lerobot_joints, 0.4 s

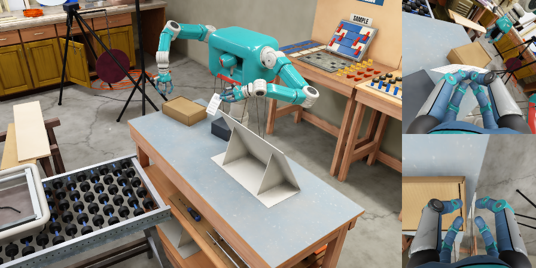R joints 106 29 -105 63 -60 74 -2, 556 -93 125, 0 1 -100, -65 -76 0, 33, tips 0 -23 123, 23 0 123, 0 23 123, -23 0 123. L joints 11 68 -1 121 -73 48 -40, 438 269 190, 47 -79 -39, 10 -40 91, 0, tips 0 7 123, 7 0 124, 0 -6 123, -7 0 122. Torso joints 443. Base. Camera 1669 1507 1067, -55 -63 -54, -75 66 0
{"right_j1.pos": 106.5, "right_j2.pos": 28.9, "right_j3.pos": -104.6, "right_j4.pos": 63.4, "right_j5.pos": -59.8, "right_j6.pos": 73.6, "right_j7.pos": -2.1, "right_grip.pos": 26, "right_thumb_x.pos": 0.0, "right_thumb_y.pos": -23.3, "right_thumb_z.pos": 122.9, "right_index_x.pos": 22.9, "right_index_y.pos": 0.0, "right_index_z.pos": 122.9, "right_middle_x.pos": 0.0, "right_middle_y.pos": 23.0, "right_middle_z.pos": 122.8, "right_ring_x.pos": -23.1, "right_ring_y.pos": 0.0, "right_ring_z.pos": 122.8, "left_j1.pos": 10.9, "left_j2.pos": 68.4, "left_j3.pos": -0.9, "left_j4.pos": 121.4, "left_j5.pos": -72.8, "left_j6.pos": 47.9, "left_j7.pos": -39.6, "left_grip.pos": 0, "left_thumb_x.pos": 0.0, "left_thumb_y.pos": 7.3, "left_thumb_z.pos": 122.9, "left_index_x.pos": 6.8, "left_index_y.pos": 0.0, "left_index_z.pos": 123.7, "left_middle_x.pos": 0.0, "left_middle_y.pos": -6.4, "left_middle_z.pos": 123.4, "left_ring_x.pos": -7.1, "left_ring_y.pos": 0.0, "left_ring_z.pos": 122.0, "t1.pos": 443.4, "forward.pos": 0.0, "left.pos": 0.0, "turn_left.pos": 0.0}

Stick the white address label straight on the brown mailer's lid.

{"right_j1.pos": 106.5, "right_j2.pos": 28.9, "right_j3.pos": -104.6, "right_j4.pos": 63.4, "right_j5.pos": -59.8, "right_j6.pos": 73.6, "right_j7.pos": -2.1, "right_grip.pos": 26, "right_thumb_x.pos": 0.0, "right_thumb_y.pos": -23.7, "right_thumb_z.pos": 122.6, "right_index_x.pos": 23.3, "right_index_y.pos": 0.0, "right_index_z.pos": 123.0, "right_middle_x.pos": 0.0, "right_middle_y.pos": 23.3, "right_middle_z.pos": 122.9, "right_ring_x.pos": -23.5, "right_ring_y.pos": 0.0, "right_ring_z.pos": 122.9, "left_j1.pos": 27.4, "left_j2.pos": 61.2, "left_j3.pos": -22.0, "left_j4.pos": 124.3, "left_j5.pos": -97.9, "left_j6.pos": 40.9, "left_j7.pos": -18.4, "left_grip.pos": 0, "left_thumb_x.pos": 0.0, "left_thumb_y.pos": 0.8, "left_thumb_z.pos": 119.9, "left_index_x.pos": -5.2, "left_index_y.pos": 2.0, "left_index_z.pos": 116.7, "left_middle_x.pos": -1.0, "left_middle_y.pos": 3.7, "left_middle_z.pos": 117.4, "left_ring_x.pos": 2.0, "left_ring_y.pos": 0.0, "left_ring_z.pos": 117.2, "t1.pos": 443.4, "forward.pos": 0.0, "left.pos": 0.0, "turn_left.pos": 0.0}
